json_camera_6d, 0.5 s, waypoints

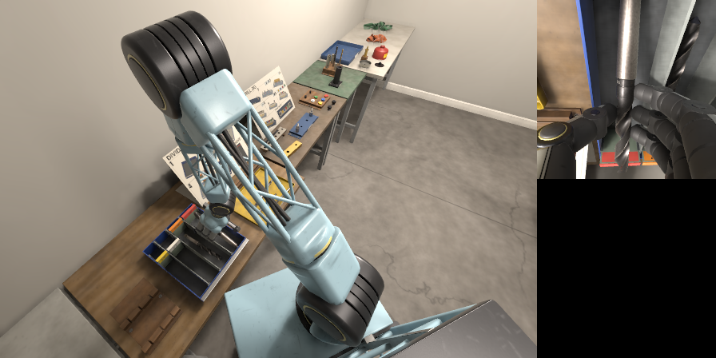R -237 204 954, -33 50 80, -51 62 -60, 16, tips 0 -23 175, 30 16 178, 0 16 178, -30 16 178. Camera 942, 0 -63 -78
{"arm": {"position": [-0.237, 0.204, 0.954], "rotation": [0.794, 0.605, -0.055, -0.512, 0.619, -0.595], "gripper": 0.016, "thumb": [0.000, -0.023, 0.175], "index": [0.030, 0.016, 0.178], "middle": [0.000, 0.016, 0.178], "ring": [-0.030, 0.016, 0.178]}}

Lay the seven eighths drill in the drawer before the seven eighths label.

{"arm": {"position": [-0.238, 0.203, 0.953], "rotation": [0.795, 0.604, -0.056, -0.512, 0.619, -0.595], "gripper": 0.027, "thumb": [0.000, -0.030, 0.175], "index": [0.030, 0.025, 0.178], "middle": [0.000, 0.024, 0.178], "ring": [-0.030, 0.024, 0.178]}}
